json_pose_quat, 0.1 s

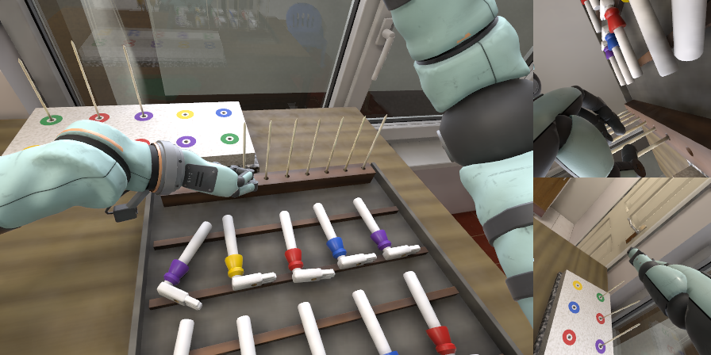R 626 -10 295, 10 22 -97, 39 89 24, 25, tips 46 87 63, 22 121 81, 3 129 86. L 584 -71 85, 73 -49 -48, 56 83 0, 7, tips 15 -26 90, 15 -54 92, 5 -37 62. Base. Head -14 23. Camera 289 -23 375, 67 -23 -71, -23 -97 10
{"right": {"position": [0.626, -0.010, 0.295], "rotation": [0.026, 0.205, 0.971, 0.118], "gripper": 0.025, "thumb": [0.046, 0.087, 0.063], "index": [0.022, 0.121, 0.081], "middle": [0.003, 0.129, 0.086]}, "left": {"position": [0.584, -0.071, 0.085], "rotation": [0.489, 0.251, 0.822, -0.147], "gripper": 0.007, "thumb": [0.015, -0.026, 0.090], "index": [0.015, -0.054, 0.092], "middle": [0.005, -0.037, 0.062]}, "base": [0.000, 0.000, 0.000], "head": [-0.248, 0.401]}

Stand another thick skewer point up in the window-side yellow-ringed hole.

{"right": {"thumb": [0.047, 0.087, 0.063], "index": [0.022, 0.121, 0.082], "middle": [0.003, 0.128, 0.087]}, "left": {"position": [0.599, -0.071, 0.082], "index": [0.015, -0.053, 0.092]}, "head": [-0.246, 0.401]}
